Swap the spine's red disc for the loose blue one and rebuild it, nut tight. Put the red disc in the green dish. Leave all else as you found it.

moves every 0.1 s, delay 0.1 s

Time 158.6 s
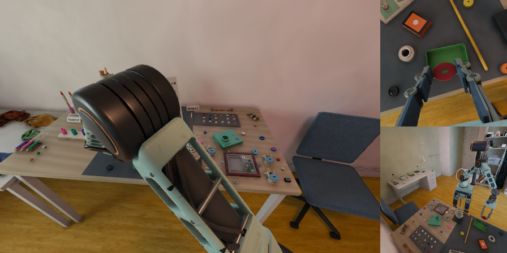C540 R435639367509586551599499484046e479524286

R506538521
R505536517501500500500
R503531510
R501525504
R500517501
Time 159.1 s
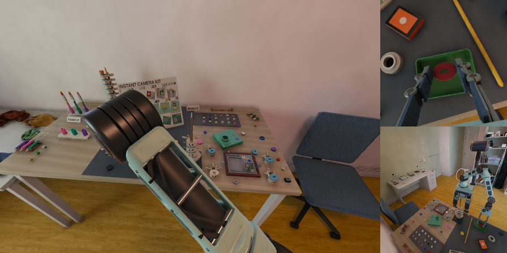C540 R438658376509585551599500483046e471537294

R500510500
R500505500
hold
hold
hold
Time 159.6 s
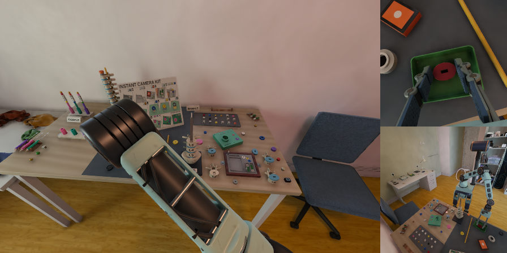C540 R438664377509585552599500483046e469540294

R500501499
R500504500
R501505500
R500506500
R500507499
R500500500
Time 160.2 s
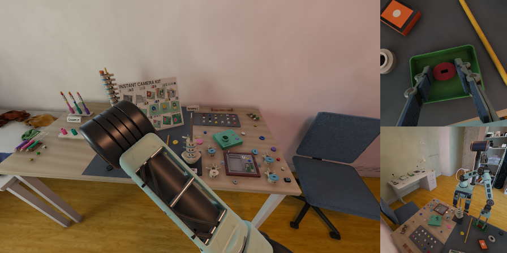C540 R438665377509585552599500483046e468541295

hold
hold
hold
hold
hold
R500500500500501500510
